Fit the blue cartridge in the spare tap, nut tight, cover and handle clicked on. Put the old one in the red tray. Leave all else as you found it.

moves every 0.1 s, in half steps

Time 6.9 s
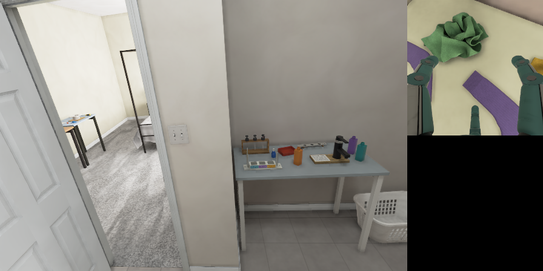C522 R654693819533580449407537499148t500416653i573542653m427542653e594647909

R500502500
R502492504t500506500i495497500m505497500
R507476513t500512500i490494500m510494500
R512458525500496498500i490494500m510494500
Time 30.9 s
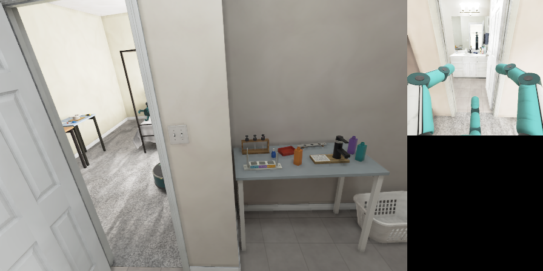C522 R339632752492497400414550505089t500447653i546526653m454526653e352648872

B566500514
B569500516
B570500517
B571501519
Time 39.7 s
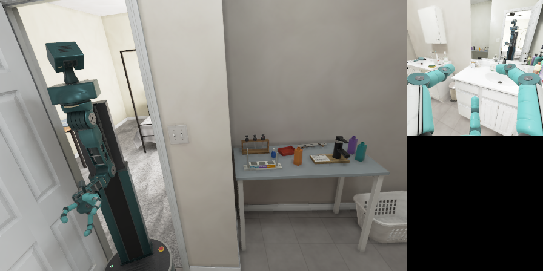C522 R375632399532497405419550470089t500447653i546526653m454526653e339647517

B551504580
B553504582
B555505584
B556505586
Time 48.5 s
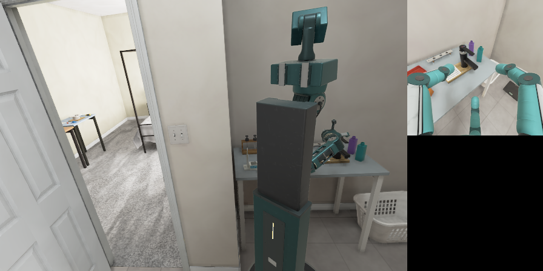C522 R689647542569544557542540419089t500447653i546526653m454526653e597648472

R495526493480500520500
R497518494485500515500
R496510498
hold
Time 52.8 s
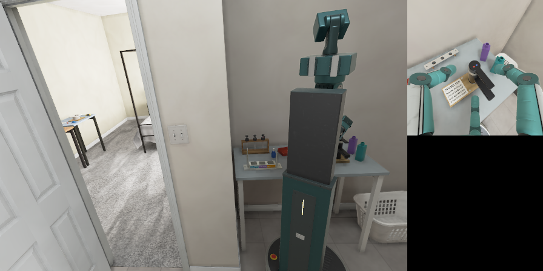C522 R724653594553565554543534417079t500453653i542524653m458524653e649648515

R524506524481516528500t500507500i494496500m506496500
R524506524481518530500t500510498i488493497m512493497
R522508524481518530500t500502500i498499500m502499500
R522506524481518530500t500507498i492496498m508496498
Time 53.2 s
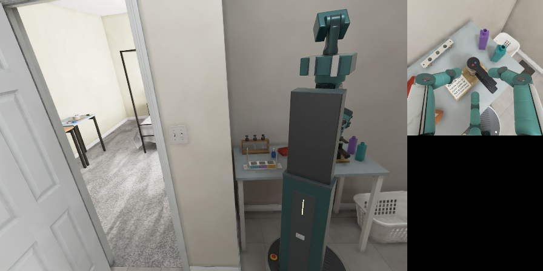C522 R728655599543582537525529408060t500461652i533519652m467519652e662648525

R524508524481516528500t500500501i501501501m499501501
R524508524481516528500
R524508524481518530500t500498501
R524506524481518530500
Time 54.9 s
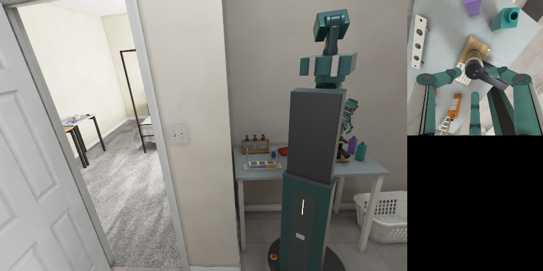C522 R739667610500600500488500401060t500461653i533519652m467519652e691631551

R498530502500498500500
R498542502
R500544502t500503500i498499500m502499500
R500538502t500509500i493496500m507496500
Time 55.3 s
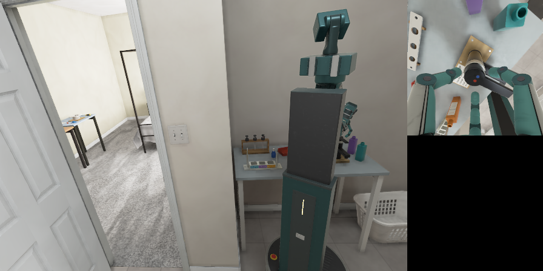C522 R739674611500600500489500401060t500462653i533519652m467519652e689632550

R500528500t500512500i490494500m510494500
R500514500t500511500i490494500m510494500
Rt500509497i489494496m511494496
R500502498t500519491i477487488m522487488
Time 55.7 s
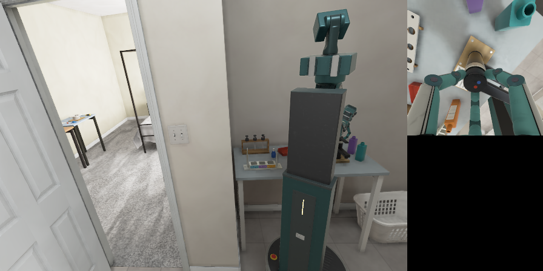C522 R739678611500600500489500401041t500471653i526515653m475514653e689633550

Rt500529484i465480476m534480477
Rt500528485i467481478m532482479
Rt500531483i464479474m535480475
Rt500531483i463478474m536479474
Rt500532482i463478473
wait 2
R500482500
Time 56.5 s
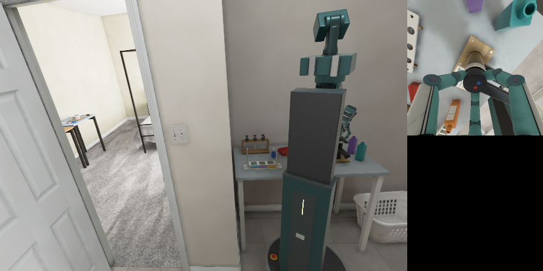C522 R739678611500600500489500401038t500472651i524514651m477513651e689633550

R500464500
R500444498
R496442496500498498500
R492442495500494500500
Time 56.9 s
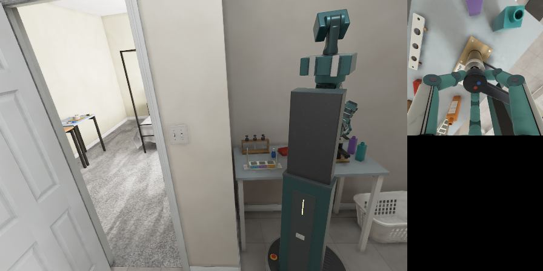C522 R739669610500600500489500401038t500472651i524514651m477513651e690632551

R487452493500490502500
R479472488502484502500
R470498481504478502500
R459528472504472502500
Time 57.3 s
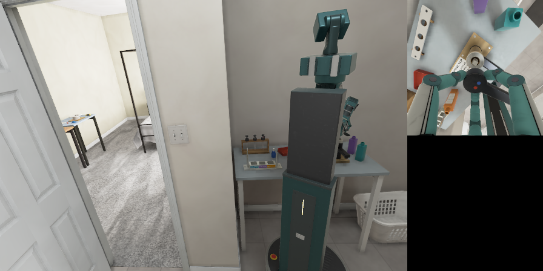C522 R735663608499600502500502400038t500472651i524514651m477513651e689633550

R451552465506466503500
R447566463506464503500
R447570463506462503500
R447570465506462503500
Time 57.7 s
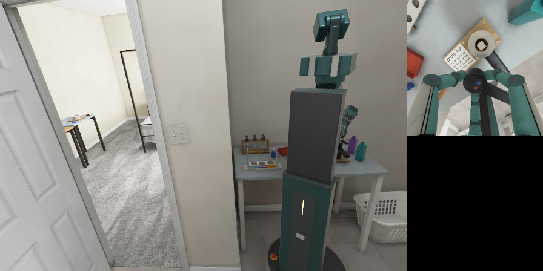C522 R724676601497600506526506404038t500472651i524514651m477513651e681640541

R447570465506462505500
R447570465506462505500
R447570463506462505500
R445570462506462503500
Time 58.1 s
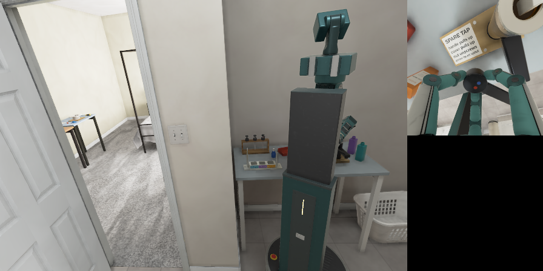C522 R713691593492599509551511415038t500472651i524514651m477513651e674644534

R445572462504462502500
R449574465504462502500
R455578469506464503500
R468578479504476502500
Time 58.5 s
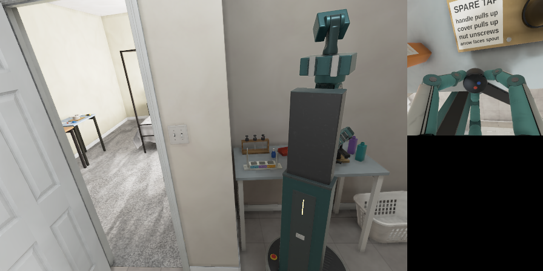C522 R702707586488599510572515432038t500472651i524514651m477513651e668646529

R481574488502486500500
R492558495t500531483i463477473m536479474
R498542498i463477473
R502528500i463477473m536478474
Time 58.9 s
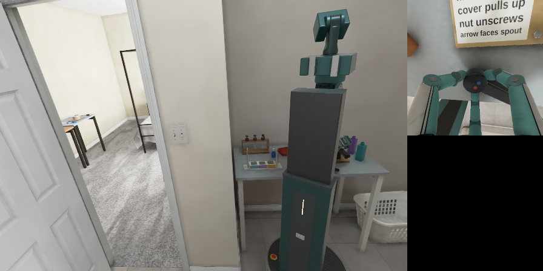C522 R699720584487599510576516437038t500472651i524514651m477513651e669646530

R502520500i463477473
R500510500i463477473m536478474
Ri464477474m536479475
Ri464477474m535479475
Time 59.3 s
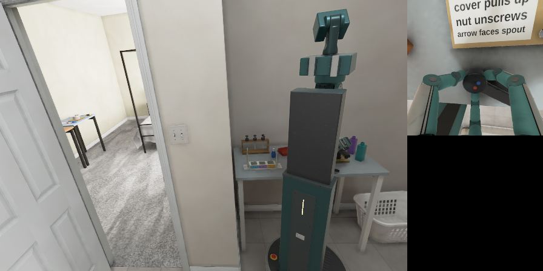C522 R699722584488599510576516437038t500472651i524514651m477513651e670646531

Ri464477474m535479475
Ri464477474m535479475
R500504498i464477474m535479475
R500502498t500525488i471482482m528483483
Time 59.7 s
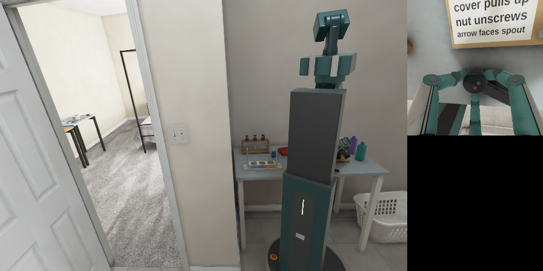C522 R699722584488599510576516437038t500472651i524514651m477513651e670646530

Rt500509497i489493496m510494496
R500502500500498502500t500499500i500500501m500500501
Rt500499500i501500500m499500500
Rt500499500i501501500m499501500
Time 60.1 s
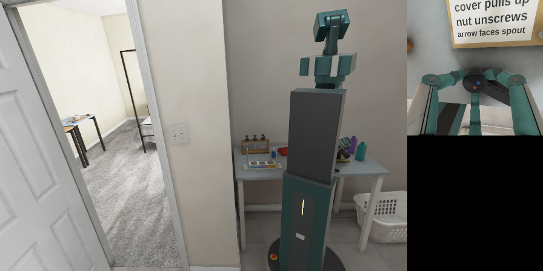C522 R699722584487599510577516438042t500469652i525515652m475514652e670646531

Rt500499500i501501500m499501500
Rt500495500i505503500m495503500
Rt500492500i508504501m492505501
R498492498t500495500i505503501m494503501
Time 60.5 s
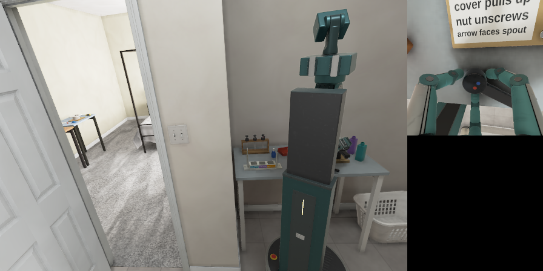C522 R699722584487599510577516438052t500465652i529517652m471517652e670645531

R498474498t500493500i507504500m493504500
R502456500500502500500i505503500m495503500
R508442505500506500500i504502500
R515438512498516500500
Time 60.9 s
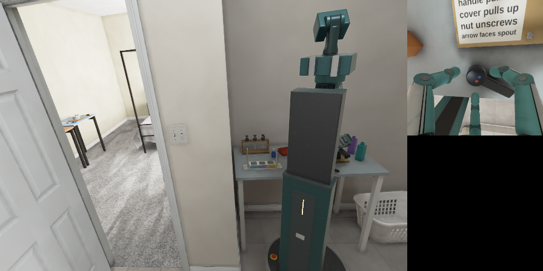C522 R700714585487599510575516436066t500458652i536521652m464521652e668646529

R528442521496526498500
R538446526496534500500
R541446528496538500500
R541446528494540499500
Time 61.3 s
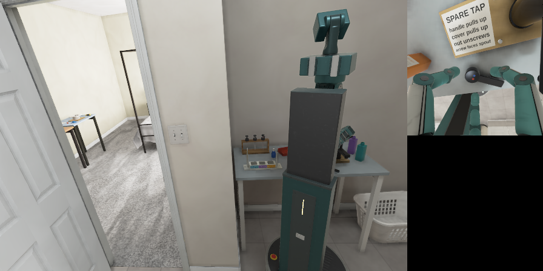C522 R707702589490599510559514420067t500458652i536521652m464521652e670646530

R541446528494540497500
R541444528494538497500
R541446528496538498500
R541446530496538498500
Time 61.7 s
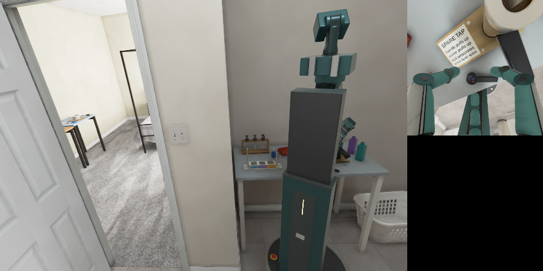C522 R716690595494600508534510407067t500458652i536521652m464521652e674644534

R541446528496540500500
R541446528494540499500
R541446528494538497500
R539446528494538497500
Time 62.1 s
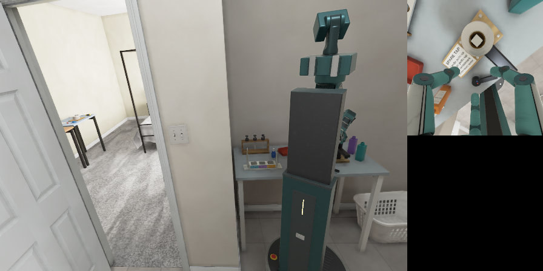C522 R725679601497600505507506400067t500458652i536521652m464521652e679641540

R541446528496538498500
R541448528496538498500
R541454528494538497500
R538468526494536499500
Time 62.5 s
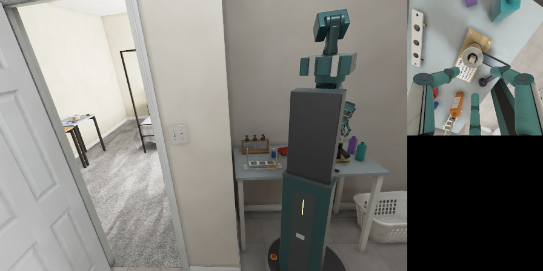C522 R734668607499600502479502402067t500458652i536521652m464521652e685636547

R532492523496530500500
R525518516498522498500
R515542510498514498500
R508556505500508498500
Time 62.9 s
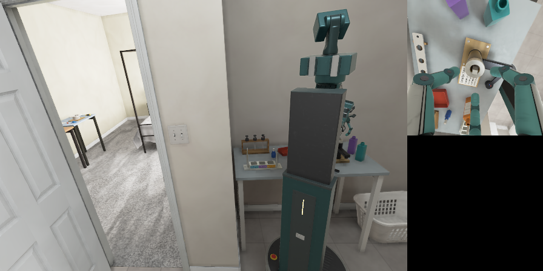C522 R739671611500600500462500408067t500458652i536521652m464521652e687633551

R502560500
R500554500t500504500i496498500m504498500
R500544500500500500500t500510500i491495500m509495500
R500530500t500511500i490494500m510494500
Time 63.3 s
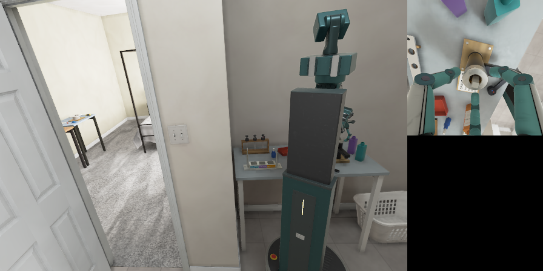C522 R739682611500600500461500408060t500462652i533519652m467519652e686635549

R500514500t500503500i497498500m502499500
Rt500511496i485491494m515491494
Rt500523490i470483484m530483484
R500502500t500533483i459477472m541477473
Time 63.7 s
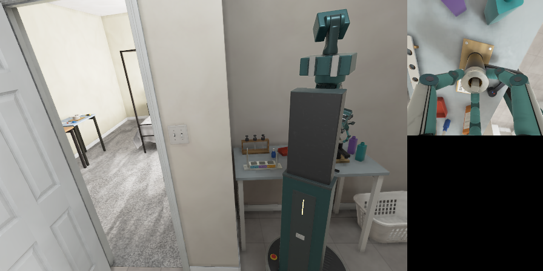C522 R739684611500600500461500408048t500468651i528516652m472516651e685635549

Rt500532484i460477473m539477474
Ri461477474m538478475
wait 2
R500484500
R500466500
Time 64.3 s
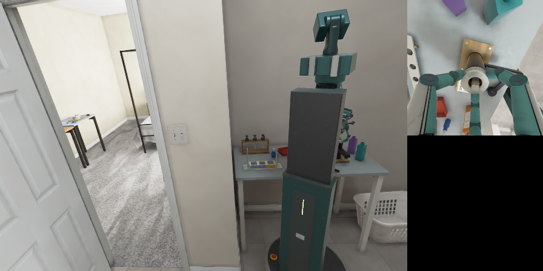C522 R739682611500600500460500408046t500469651i527516651m473516651e685635549

R500452500
R500448498
R502446496
R505448494
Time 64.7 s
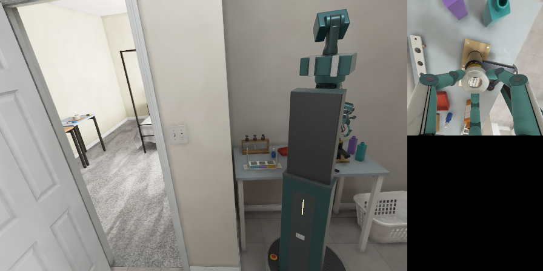C522 R740671610500600500461500408046t500469651i527516651m473516651e687634550

R510462483
R517482470500498500500
R527506450
R534526435500496500500
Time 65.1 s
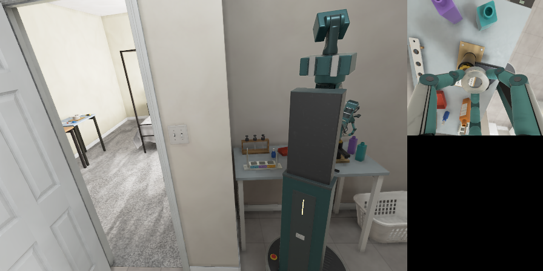C522 R744669603501600500462501408046t500469651i527516651m473516651e689634548

R542542424
R546554418498496500500
R544566420
R539574425500496500500
